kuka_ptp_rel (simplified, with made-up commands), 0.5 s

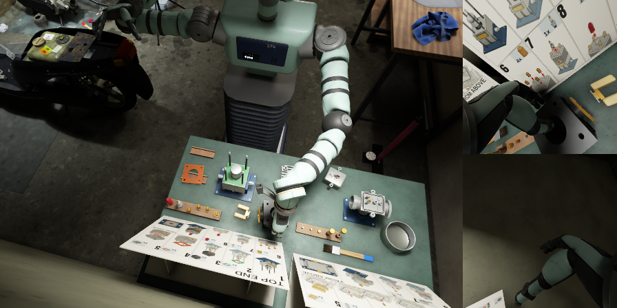R joints 8 83 62 139 83 -85 134, 406 -351 468, 84 48 -24, 54 -74 40, 81, tips 13 -10 103, 18 89 104, 3 90 105. L joints 84 32 -46 50 85 -101 71, 687 170 68, -30 -6 -95, -94 -18 30, 33, tips 13 -17 104, 17 -63 105, 4 -62 105. Torso joints 188. Base. Camera 933 93 969, -45 -12 -89, -24 97 -1

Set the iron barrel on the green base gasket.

L: PTP_REL {A1 -0.92, A2 -0.38, A3 -0.26, A4 -0.28, A5 -1.07, A6 1.53, A7 -0.61}
L: GRIP(27.4)
L: SET_thumb({thumb_x -0.5, thumb_y -5.0, thumb_z 0.2})
L: SET_index({index_x 0.0, index_y 4.1, index_z 0.0})
L: SET_middle({middle_x 0.0, middle_y 2.9, middle_z 0.0})
